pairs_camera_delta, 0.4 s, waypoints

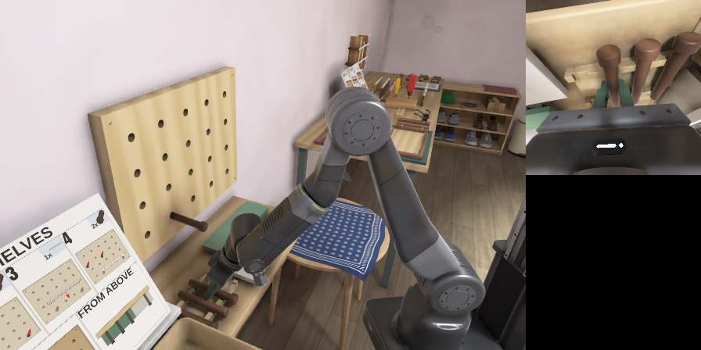R -132 303 953, -44 75 49, -43 30 -85, 19. Base. Camera 743, 2 -88 -47

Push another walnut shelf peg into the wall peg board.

position x=+9 y=-47 z=+1 rotation rx=+1.2 ry=+0.3 rz=-0.6 grip=-19 | base forward=+0 left=+0 turn_left=+0.0
